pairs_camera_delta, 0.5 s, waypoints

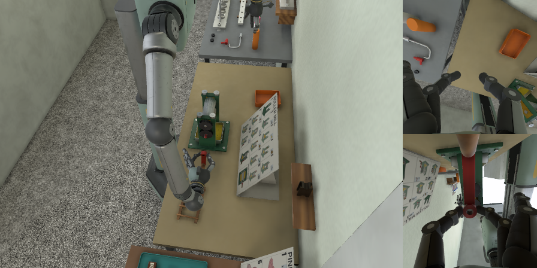R 9 99 1367, 16 -73 66, -99 -10 13, 21, tips 0 -21 144, 23 85 142, 0 18 146, -23 86 142. L 284 -580 1658, 4 62 78, 16 77 -62, 34, tips 0 27 145, 23 -103 129, 0 -25 147, -23 -101 131. Base. Camera 1277, -5 -62 -78

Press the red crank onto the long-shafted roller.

R: position x=+0 y=-6 z=-6 rotation rx=+4.4 ry=+0.9 rz=-0.5 grip=-15 thumb thumb_x=+0 thumb_y=+18 thumb_z=-7 index index_x=+0 index_y=-5 index_z=+3 middle middle_x=+0 middle_y=-27 middle_z=-13 ring ring_x=+0 ring_y=+2 ring_z=-2 | L: position x=+0 y=+0 z=+0 thumb thumb_x=+0 thumb_y=+1 thumb_z=+0 index index_x=+0 index_y=+0 index_z=+0 middle middle_x=+0 middle_y=+0 middle_z=+0 ring ring_x=+0 ring_y=-2 ring_z=-2 | base forward=+0 left=+0 turn_left=+0.0
